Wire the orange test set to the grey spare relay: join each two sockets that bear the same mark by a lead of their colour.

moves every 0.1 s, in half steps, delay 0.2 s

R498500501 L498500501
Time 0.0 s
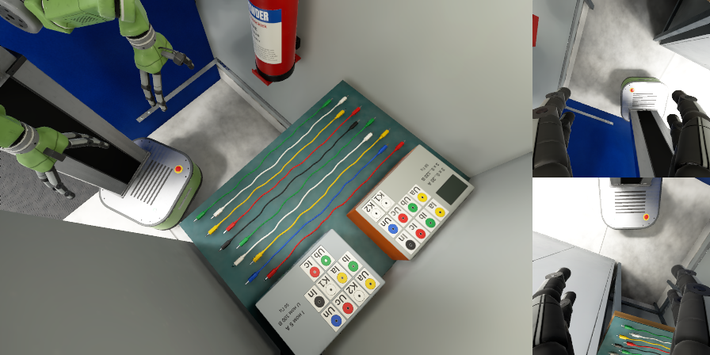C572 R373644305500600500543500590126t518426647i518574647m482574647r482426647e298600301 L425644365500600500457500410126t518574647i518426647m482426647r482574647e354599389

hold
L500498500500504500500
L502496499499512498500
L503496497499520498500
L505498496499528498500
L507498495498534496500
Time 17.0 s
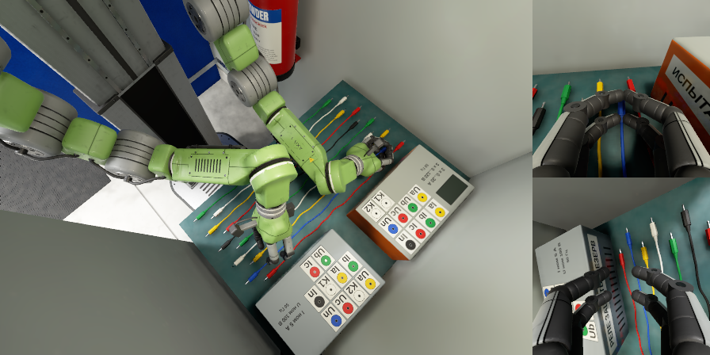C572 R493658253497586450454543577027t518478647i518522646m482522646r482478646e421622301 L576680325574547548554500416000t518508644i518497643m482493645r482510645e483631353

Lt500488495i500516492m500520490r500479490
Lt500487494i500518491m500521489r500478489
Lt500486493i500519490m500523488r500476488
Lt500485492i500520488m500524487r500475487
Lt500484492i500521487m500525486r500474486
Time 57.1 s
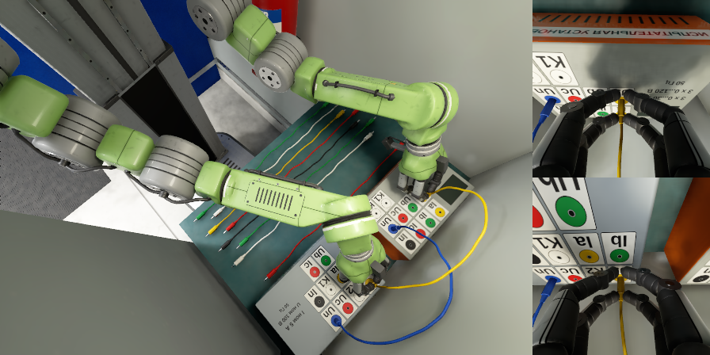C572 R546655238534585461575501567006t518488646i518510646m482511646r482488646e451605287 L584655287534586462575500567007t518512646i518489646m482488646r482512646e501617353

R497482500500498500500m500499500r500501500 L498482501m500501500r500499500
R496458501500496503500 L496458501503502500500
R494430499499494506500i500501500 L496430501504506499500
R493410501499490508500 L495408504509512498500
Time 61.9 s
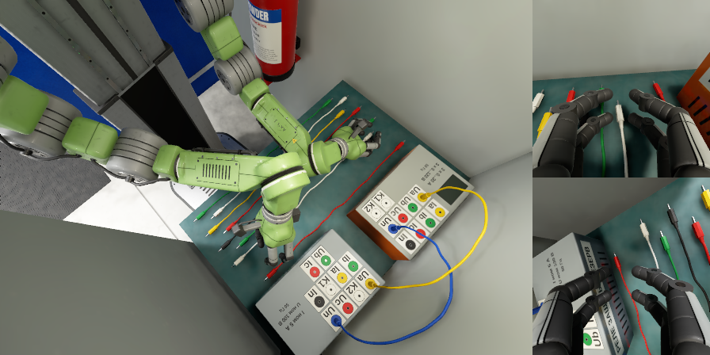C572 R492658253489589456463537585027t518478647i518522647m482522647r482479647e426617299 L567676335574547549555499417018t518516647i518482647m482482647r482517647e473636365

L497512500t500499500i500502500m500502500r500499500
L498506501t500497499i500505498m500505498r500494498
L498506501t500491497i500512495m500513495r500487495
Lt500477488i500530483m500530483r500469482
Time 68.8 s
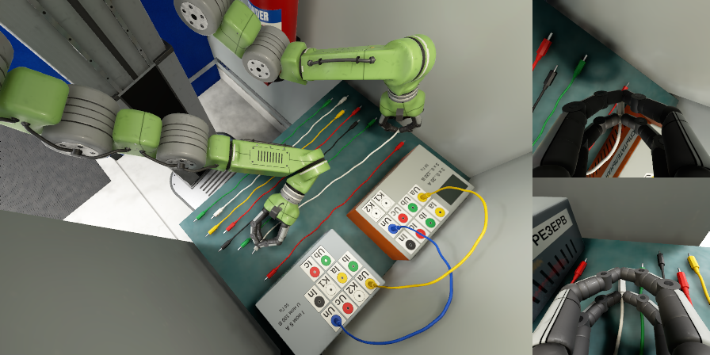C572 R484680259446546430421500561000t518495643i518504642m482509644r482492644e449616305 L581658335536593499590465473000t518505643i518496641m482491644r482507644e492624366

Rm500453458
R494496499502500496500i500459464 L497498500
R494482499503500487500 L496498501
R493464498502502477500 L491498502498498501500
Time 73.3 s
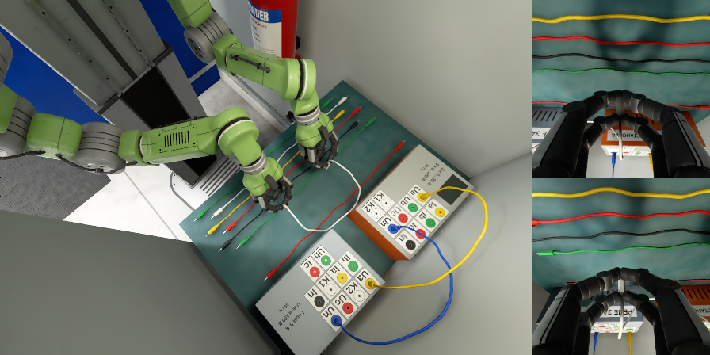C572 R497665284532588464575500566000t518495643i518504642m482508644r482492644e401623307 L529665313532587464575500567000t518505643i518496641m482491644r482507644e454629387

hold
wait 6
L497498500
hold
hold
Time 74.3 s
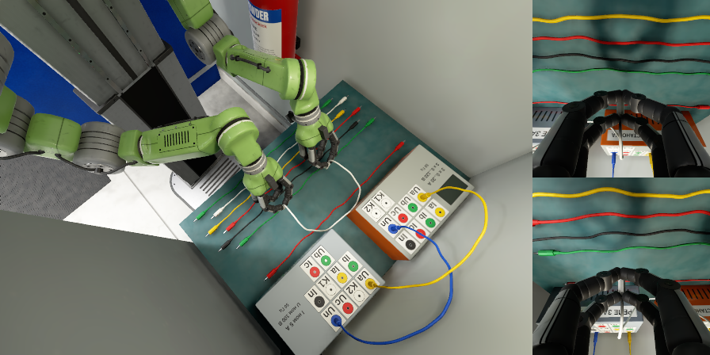C572 R497665284532588464575500566000t518495643i518504642m482508644r482492644e401623307 L529665313532587464575500567000t518505643i518496641m482491644r482507644e454630387

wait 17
R494476489 L499476498
R488450476 L502448496
R482426465 L508424491
R479412458499500498500 L513410487
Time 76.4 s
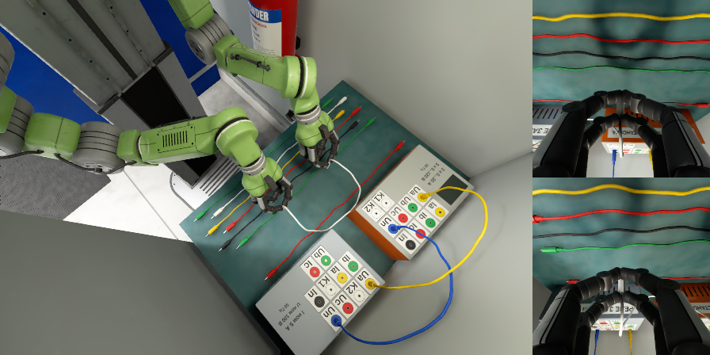C572 R496661282532588464575500566000t518495643i518504642m482508644r482492644e401623306 L529662312532587464575500567000t518505643i518496641m482491644r482507644e455630386

R481404454 L520404486499500498500
R483404454 L526404487
R489404455499500498500 L535404489
R496406454 L542406492
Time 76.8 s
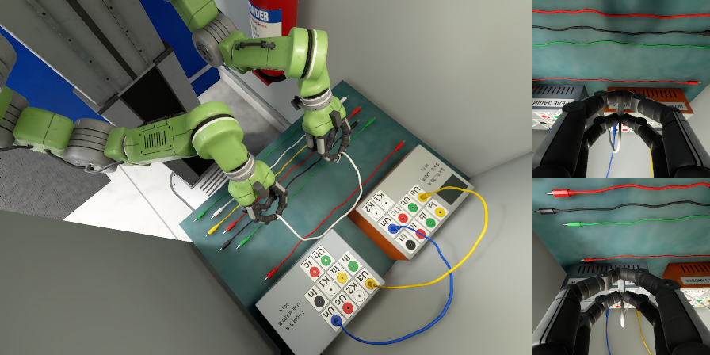C572 R493643273533587464575500567000t518495643i518504642m482508644r482492644e401618306 L532643310533587463575500567000t518505643i518496641m482491644r482507644e461626380

R508414450e552476481 L555412491
R523426443499502498500 L564426487499500498500
R547458434 L562456475
R567486430 L553486464
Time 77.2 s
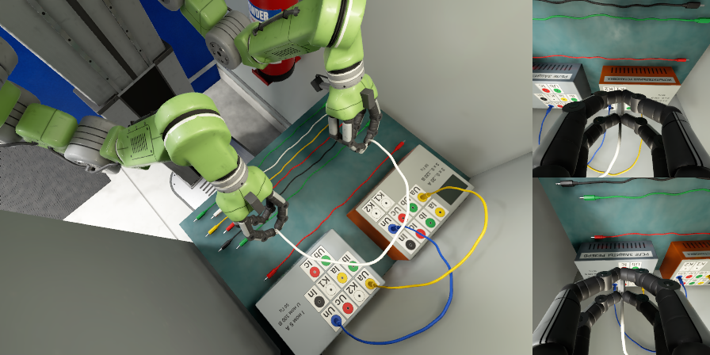C572 R493624263534587464574499567000t518495643i518504642m482508644r482492644e408612303 L543624308533587463575500567000t518505643i518496641m482491644r482507644e473617371

R578500431 L542498456
R581502434497500497500e575488462 L532502456
R583502440e575486462 L523502455e516500482
R584502442e574480461 L517502455
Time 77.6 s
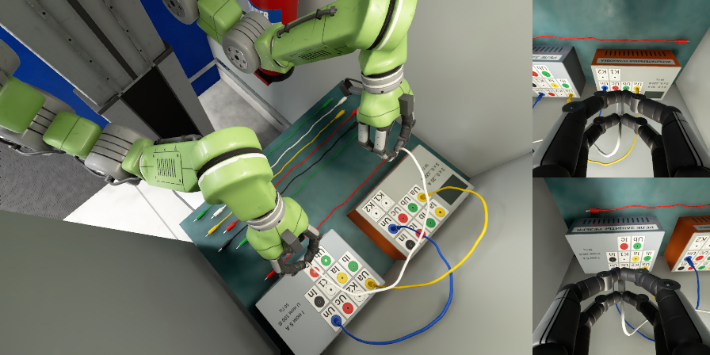C572 R508621248533587463575499566000t518495643i518504642m482508644r482492644e424607296 L554620299533587463575500567000t518505643i518496641m482491644r482507644e484611363

R588502444 L512500452
R586512448497500497500 L506510447499500498500
R577536461 L492536442
R562560475 L480560444
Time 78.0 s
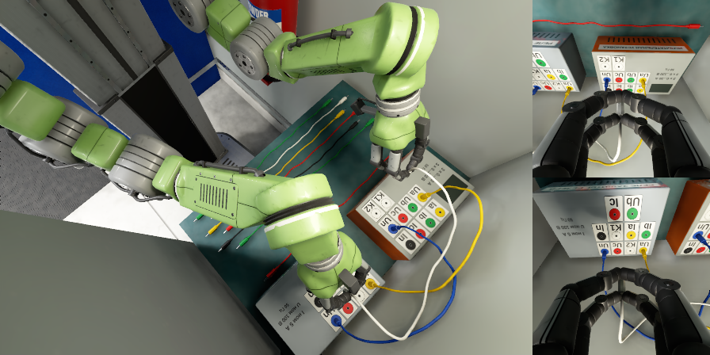C572 R527622235533587463575499566000t518495643i518504642m482508644r482492644e440602287 L558622289533587463575500567000t518505643i518496641m482491644r482507644e489609356

R536562491 L479560458
R515548503 L484542474
R503528507 L488522489499500498500
hold
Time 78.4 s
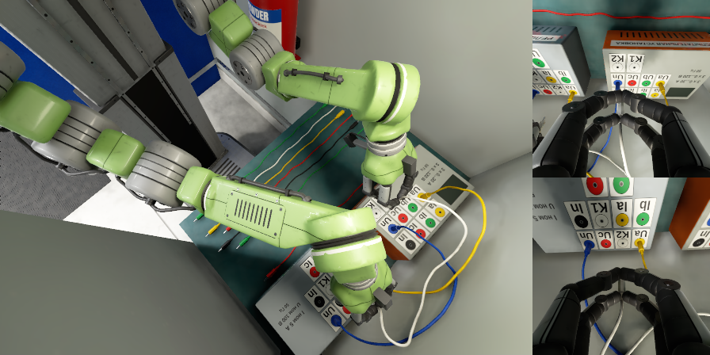C572 R538633230534586462575499566000t518495643i518504642m482508644r482492644e449600283 L555633278533587463575500567000t518505643i518496641m482491644r482507644e487613352

hold
Le503510497
hold
hold
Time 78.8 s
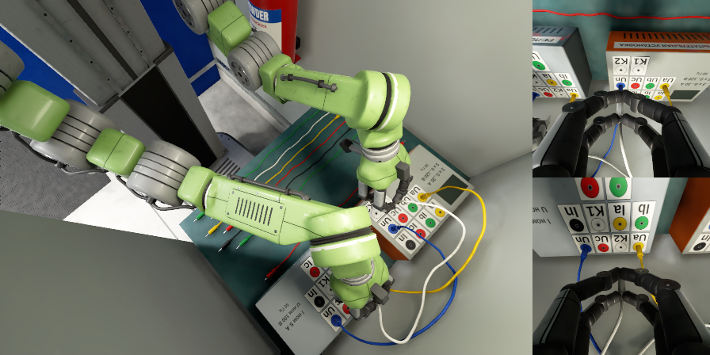C572 R538635231535586462575499566000t518495643i518504642m482508644r482492644e448602284 L555635278534586463575499567000t518505643i518496641m482491644r482507644e486614352

hold
hold
hold
hold
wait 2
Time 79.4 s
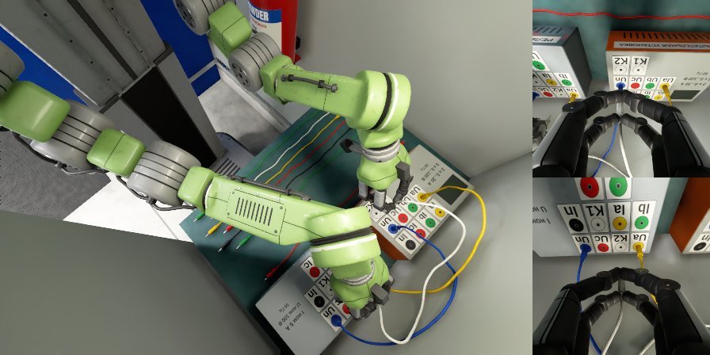C572 R538635231535586462575499566000t518495643i518504642m482508644r482492644e448602284 L555635278534586463575499567000t518505643i518496641m482491644r482507644e487615352

hold
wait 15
R498518501497500500500 L498518501500500497500
R498538501497500503500 L498540501
R498552501 L498552501502500499500
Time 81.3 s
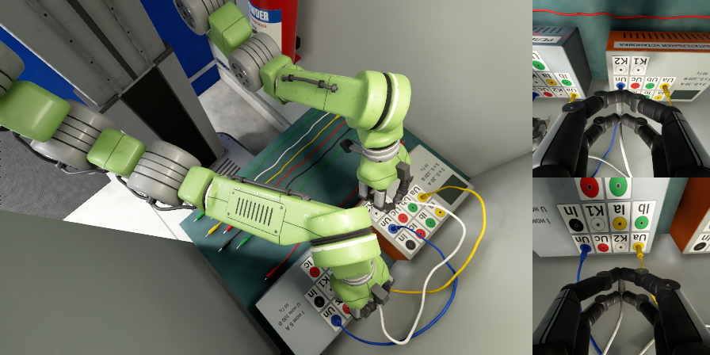C572 R539635231535586462575499566000t518495643i518504642m482508644r482492644e448602284 L555635278534586463575499567000t518505643i518496641m482491644r482507644e487615352

R497552500 L498552501
R497546500 L497546500
R497534500499500498500 L496534501
R497526503 L496524501
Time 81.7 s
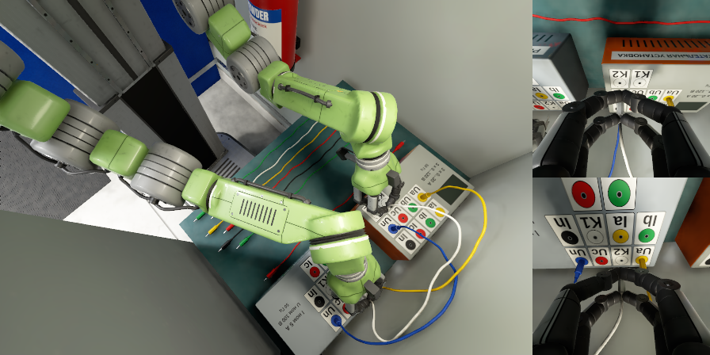C572 R539646230533586461575501566000t518495643i518504642m482508644r482492644e447606285 L555646278535586464574498567000t518505643i518496641m482491644r482507644e485619354

R497520503 L497518503
R498514501 L498514501
R497512500 L498512501
L498510501
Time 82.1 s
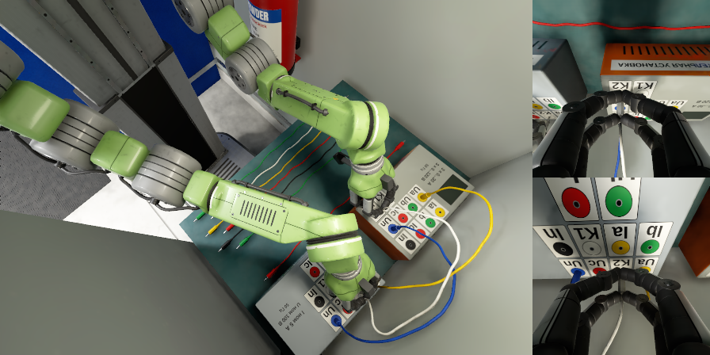C572 R539652231534585461575501566000t518495643i518504642m482508644r482492644e446608285 L555651278535586463575498567000t518505643i518496641m482491644r482507644e483621355

R497506500
hold
hold
R496508501 L498508501
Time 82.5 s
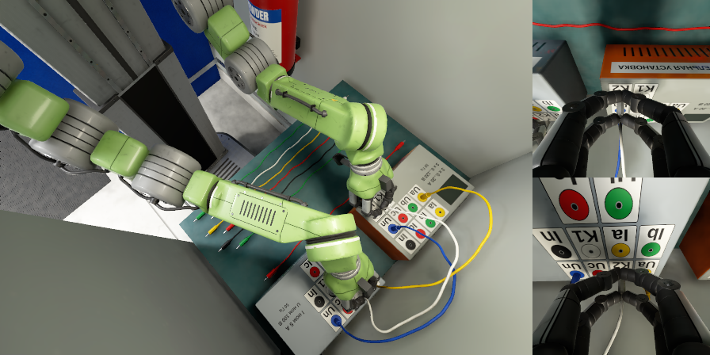C572 R539653231534585460575501566000t518495643i518504642m482508644r482492644e446609285 L555653278535586463575498567000t518505643i518496641m482491644r482507644e483622356

R496516501 L498514501
R496524501 L497524503
R496534501 L498532504
R496542501 L497540503
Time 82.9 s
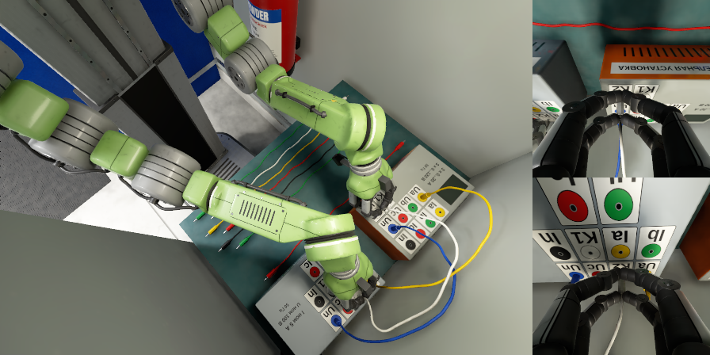C572 R539653231535585460575500566000t518495643i518504642m482508644r482492644e446609285 L555653278536586462575498567000t518505643i518496641m482491644r482507644e483622356

R496542501 L497544503
R494544502
R494540502 L498538504
R497522500 L500520503
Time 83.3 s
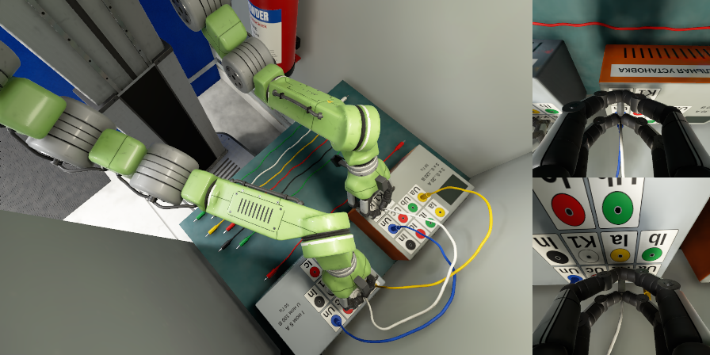C572 R539655231537583459575500566000t518495643i518504642m482508644r482492644e446610285 L554655278537584461574498567000t518505643i518496641m482491644r482508644e482623357

R497502500 L501502502
R497500500 L500500500
R497500500 L498500501
hold
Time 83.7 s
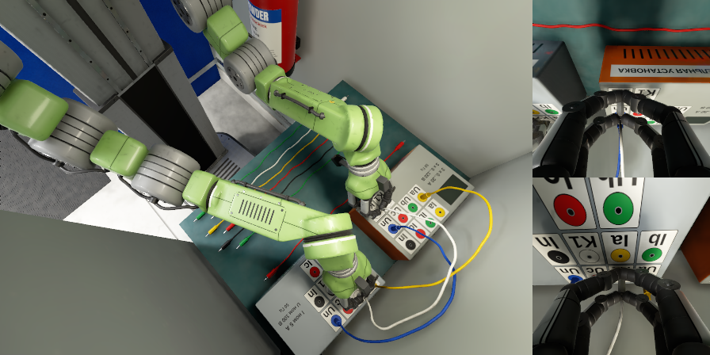C572 R539655231535585460575500566000t518495643i518504642m482508644r482492644e446610285 L555655278536585462575498567000t518505643i518496641m482491644r482507644e483623356

hold
L498500501
hold
hold
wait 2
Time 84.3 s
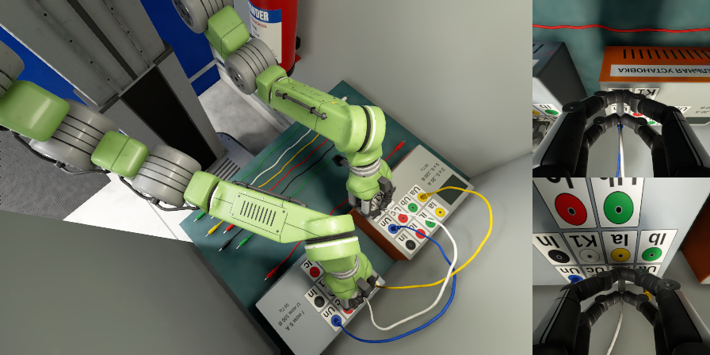C572 R539655231534585461575501566000t518495643i518504642m482508644r482492644e446609285 L555654278535586463575498567000t518505643i518496641m482491644r482507644e483622356

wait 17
Rt500530478i500460466m500454460r500546459 Lt500469477i500540466m500546460r500454459
Rt500521487i500470479m500464474r500536474 Lt500478486i500530479m500536474r500464474
Rt500504499i500492498m500487494r500513494 Lt500496498i500508497m500513494r500488494
Rt500491504i500509505m500504502r500495502 Lt500509504i500491505m500496502r500506502
Rt500491503i500510504m500507502r500492502 Lt500509503i500490504m500494502r500508502
Ri500509503m500508502r500491502 Lm500493502r500509502
Rm500507502r500494502 Li500494502m500494502
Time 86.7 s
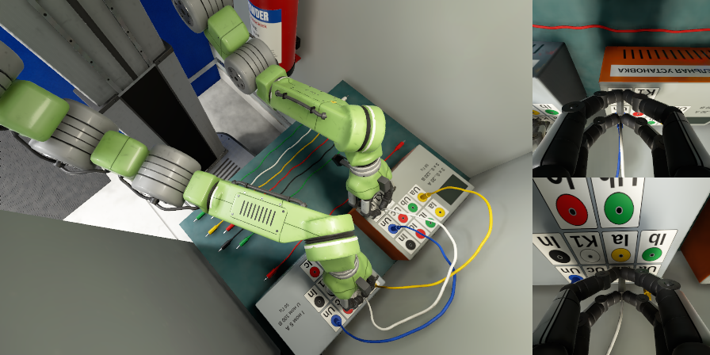C572 R538655231534585460575501566000t518491645i518507644m482510645r482491645e446609285 L555654278535586463575498567000t518509645i518493644m482490645r482509645e483622356

Rm500503501r500498501 Lr500502501
R498490501m500499500r500501500 L497492500m500500501r500499500
R497468503 L494468502m500501500
R497442503501500502500i500501500 L491442505501500502500r500499500
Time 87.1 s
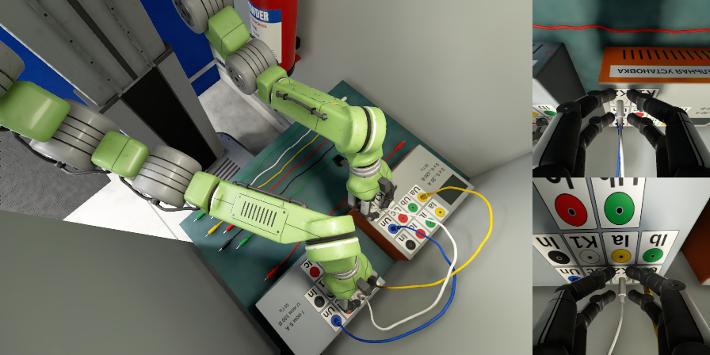C572 R538655231534586461575501566012t518486646i518514646m482517647r482484647e446609285 L555655278535586463575498567013t518514646i518486647m482484647r482516647e483622356

R495416504 L489418506m500501499
R492402506504500502500t500498500i500502500m500501500r500499500 L493404508503500503500t500502500i500498500m500499499r500501500
R481410515505500503500 L498410517504500505500
R463428525507498505500t500497500i500503500m500503500r500497500 L510428531504500505500t500503500i500497500m500497500r500503500e524468488
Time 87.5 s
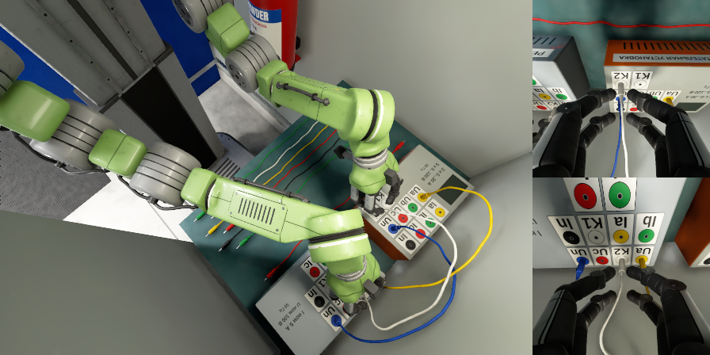C572 R538641231533586461575501566013t518485646i518515646m482515647r482485647e447605285 L553642279534587464575498567013t518515646i518485647m482485647r482515647e484619355

R438462538m500502500 L525460557504500505500m500498500r500502500e523486507
R416490545503500503500t500498500i500503500m500502500r500497500e442530527 L540488578t500502500i500498500m500498500r500503500
R407508550504500505500e433542531 L545506590503500503500
R407510550t500498500i500502500m500502500r500498500e431538530 L546506592t500502500i500498500m500498500r500502500
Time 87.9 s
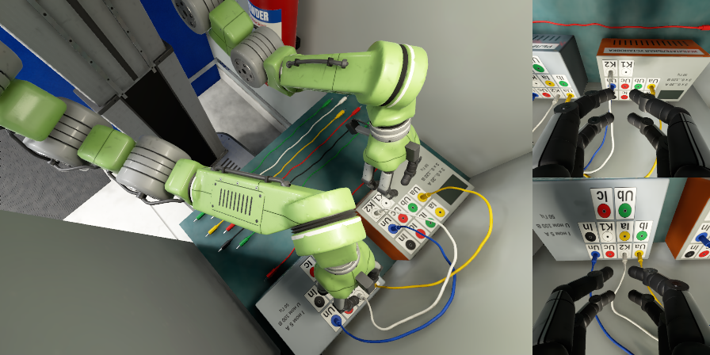C572 R529629237532588465574500567019t518482646i518517646m482517647r482483647e444601286 L557629287532589466575499567019t518518646i518483647m482483646r482517647e488612354

R410510547 L547506590
R417514544503502503500m500502500 L552512589503498500500r500501500
R431518535504502505500 L552514586504498502500
R445526527504500505500 L552522584503500503500
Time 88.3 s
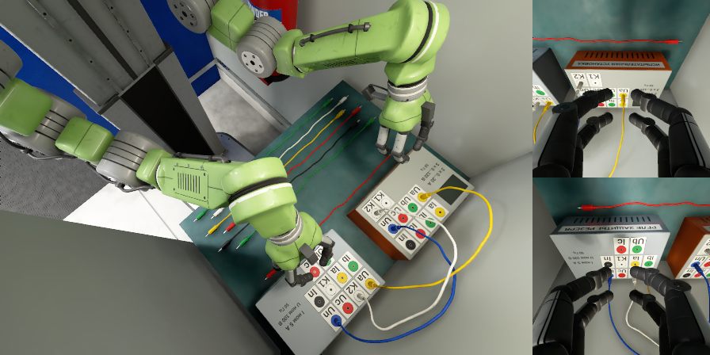C572 R509631247531589466574500567023t518480646i518519646m482519647r482481647e428610293 L568631307530589466575499566023t518520646i518481647m482481646r482519647e491614361

R460542514504500505500 L551538575503500503500
R473560504505500503500 L546558566504498502500
R481576495505500503500 L543572553504500502500
R482586491503500503500 L537582542
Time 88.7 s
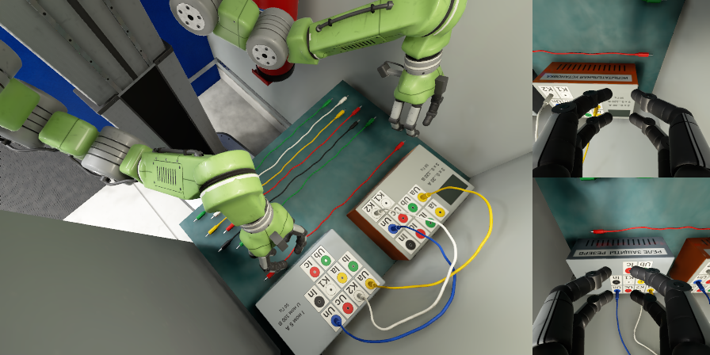C572 R499638252529590468574500567023t518480646i518519646m482520647r482481647e417614298 L579638324528591468575500567023t518520646i518480647m482481646r482520647e496614367

R483592485 L531590529
R483590485 L524590520
R488572489 L516572510
R491548492 L508550504
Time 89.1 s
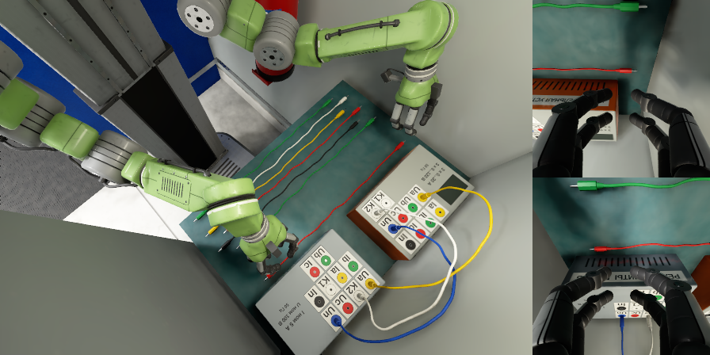C572 R496657250527591469574500567023t518480646i518520646m482520647r482481647e412620299 L587656332526591469575501566023t518520646i518480647m482481646r482520647e498619370

R493524495 L502524499
L499506498
hold
hold
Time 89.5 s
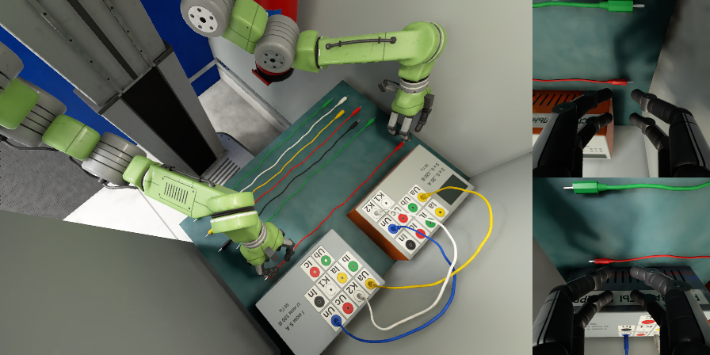C572 R495666248527591469574500567023t518480646i518520646m482520647r482481647e409623300 L589666333527591469575500566023t518520646i518480647m482481646r482520647e499622371

hold
R500502500501500502500 L499500498501498502500
R505516496509500508500 L501516494509498508500
R508534491517500515500 L504534489517500515500
R510550487524500520500 L509548485522500521500
